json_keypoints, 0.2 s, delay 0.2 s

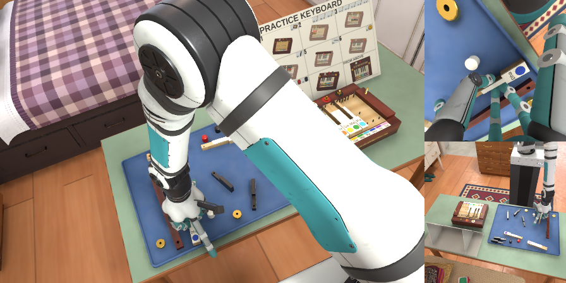R 470 207 22, 0 0 -100, 12 99 0, 10, tips 0 -14 147, 113 -37 129, 8 10 148, -7 10 147, -110 -35 132. Base. Camera 46 195 826, 63 -14 -77, -36 -92 -13
{"arm": {"points": [470.1, 207.1, 142.4, 468.4, 192.5, 22.4, 472.0, 221.9, 22.4], "thumb": [0.0, -13.7, 147.4], "index": [112.8, -36.7, 129.2], "middle": [7.6, 9.7, 148.2], "ring": [-7.3, 10.1, 147.5], "little": [-109.5, -35.5, 132.3]}, "base": [0.0, 0.0, 0.000]}

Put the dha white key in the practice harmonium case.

{"arm": {"points": [470.9, 206.9, 146.0, 469.8, 196.7, 26.0, 472.3, 216.6, 26.0], "thumb": [0.0, -5.9, 143.7], "index": [104.5, -34.3, 136.5], "middle": [4.5, 6.2, 144.2], "ring": [-3.9, 5.0, 143.7], "little": [-104.4, -34.0, 137.2]}, "base": [0.0, -0.1, 0.000]}
